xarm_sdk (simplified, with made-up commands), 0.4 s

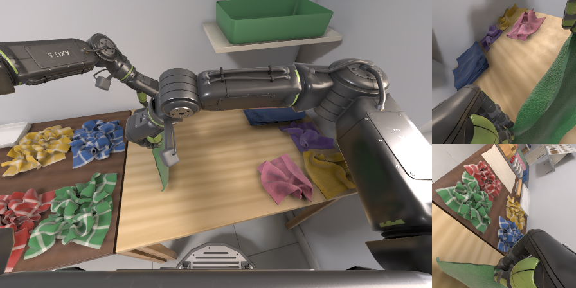R 380 169 1031, 31 2 -95, -4 100 1, 0, tips 15 40 126, 20 51 126, 3 52 126, -13 47 122, -28 49 109. L 566 221 987, 3 12 -99, -13 98 11, 0, tips 14 -36 125, 20 -51 126, 3 -49 125, -12 -47 122, -28 -49 109. Base. Head 0 52. Camera 99 2 1391, 61 0 -79, 0 -100 0
right.set_servo_cartesian([380.0, 169.0, 1031.1, 179.5, 18.3, -177.7])
right.set_gripper_position(0)
right.move_thumb(15.4, 40.4, 125.5)
right.move_index(20.0, 50.7, 125.7)
right.move_middle(3.2, 52.2, 125.6)
right.move_ring(-12.7, 47.2, 122.0)
right.move_little(-27.6, 49.1, 109.4)
left.set_servo_cartesian([565.7, 220.9, 986.6, 173.4, 2.6, -172.8])
left.set_gripper_position(0)
left.move_thumb(14.1, -36.4, 124.6)
left.move_index(20.5, -50.8, 125.7)
left.move_middle(3.1, -48.8, 124.6)
left.move_ring(-12.3, -47.2, 121.6)
left.move_little(-27.9, -49.1, 109.4)
base.move(0.0, 0.0, 0.0)
head.move(-0.1, 51.9)

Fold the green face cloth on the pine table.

right.set_servo_cartesian([387.8, 133.6, 1009.6, 179.6, 18.2, -177.7])
right.move_thumb(19.1, 74.3, 109.1)
right.move_index(19.3, 32.9, 117.1)
right.move_middle(4.6, 42.4, 120.7)
right.move_ring(-12.7, 47.4, 121.9)
right.move_little(-27.7, 49.8, 109.3)
left.set_servo_cartesian([573.8, 183.1, 964.7, 174.7, 2.7, -172.8])
left.move_thumb(18.8, -68.0, 110.1)
left.move_index(19.3, -31.9, 117.9)
left.move_middle(4.9, -42.2, 120.5)
left.move_ring(-12.3, -47.1, 121.7)
left.move_little(-27.9, -49.0, 109.4)
base.move(-0.1, 0.1, 0.0)
